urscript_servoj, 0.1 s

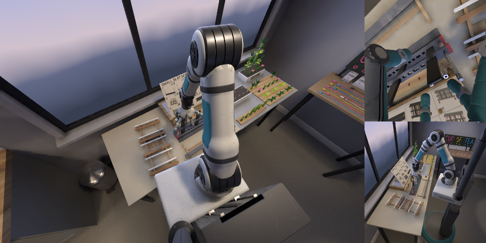R joints 11 28 125 1 27 -21, 470 -75 247, -1 1 -100, 98 18 0, 79, tips 0 -47 146, 113 -37 129, 28 38 147, -28 39 147, -113 -36 129. Torso joints 861. Base. Camera 8 158 1015, 50 -22 -83, -41 -91 0
servoj([0.1856, 0.4846, 2.1886, 0.0108, 0.4728, -0.3743])
rq_move(127)
set_thumb([0.000, -0.047, 0.146])
set_index([0.113, -0.037, 0.129])
set_middle([0.028, 0.038, 0.147])
set_ring([-0.028, 0.039, 0.147])
set_little([-0.113, -0.036, 0.129])
set_torso([0.861])
set_base([0.000, 0.000, 0.0000])

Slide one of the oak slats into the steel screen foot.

servoj([0.1644, 0.4023, 2.2021, 0.0092, 0.5423, -0.2729])
rq_move(141)
set_thumb([0.000, -0.042, 0.146])
set_middle([0.025, 0.034, 0.147])
set_ring([-0.025, 0.034, 0.147])
